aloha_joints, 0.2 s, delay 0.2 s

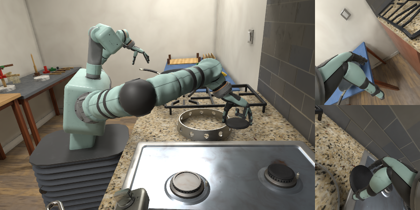R joints 118 87 -94 102 -131 89 -133, 597 -356 196, 1 1 -100, 87 -49 1, 51, tips 13 -4 104, 12 81 105, 6 38 53. L joints -36 84 92 120 138 -112 58, 339 447 281, 0 0 -100, -100 0 0, 81, tips 13 10 103, 18 -89 104, 3 -90 105. Torso joints 145. Base. Camera 245 -961 547, 12 92 -38, 98 -16 -7
[-0.622, 1.464, 1.612, 2.101, 2.416, -1.956, 1.009, 1.00, 0.013, 0.010, 0.103, 0.018, -0.089, 0.104, 0.003, -0.090, 0.105, 2.065, 1.518, -1.634, 1.782, -2.294, 1.547, -2.319, 0.63, 0.013, -0.004, 0.104, 0.012, 0.081, 0.105, 0.006, 0.038, 0.053, 0.145, 0.000, 0.000, 0.000]

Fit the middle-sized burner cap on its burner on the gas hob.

[-0.621, 1.465, 1.611, 2.100, 2.415, -1.955, 1.009, 1.00, 0.013, 0.010, 0.103, 0.018, -0.089, 0.104, 0.003, -0.090, 0.105, 2.075, 1.805, -1.633, 2.013, -2.329, 1.613, -2.349, 0.44, 0.013, 0.013, 0.105, 0.013, 0.064, 0.106, 0.006, 0.038, 0.053, 0.145, 0.000, 0.000, 0.000]
